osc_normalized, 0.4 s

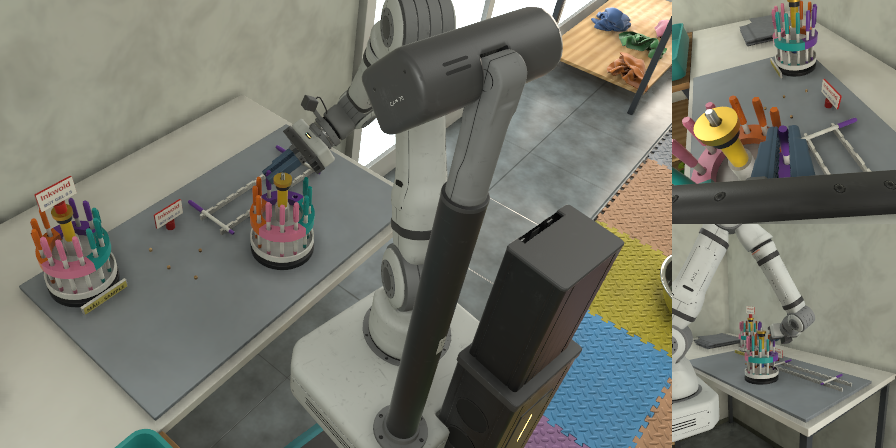R 452 24 171, 14 87 -46, 99 -16 0, 9. Base. Camera -361 610 1033, 51 -49 -70, -64 -76 6

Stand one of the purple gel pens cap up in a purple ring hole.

[0.000, 0.000, -0.005, 0.000, -0.014, 0.000, 0.55, 0.000, 0.000, 0.000]
